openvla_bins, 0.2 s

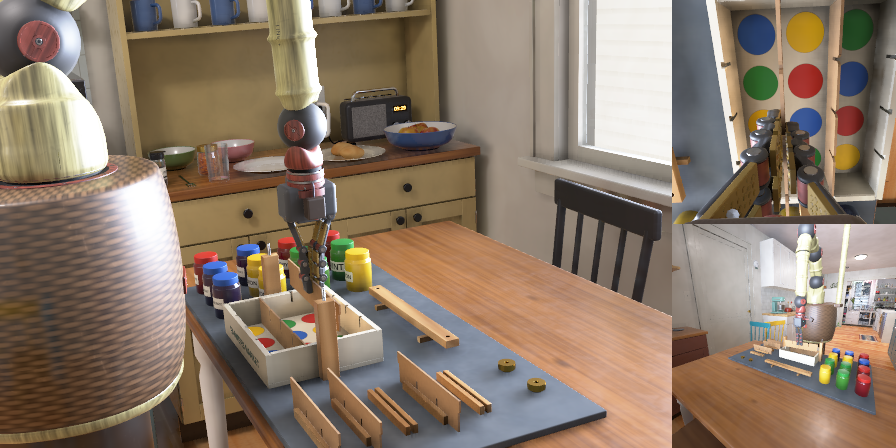R -42 102 1449, 5 95 29, -92 16 -35, 2. Camera 608, -7 -96 -26

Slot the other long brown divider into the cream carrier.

128 129 128 128 128 128 0
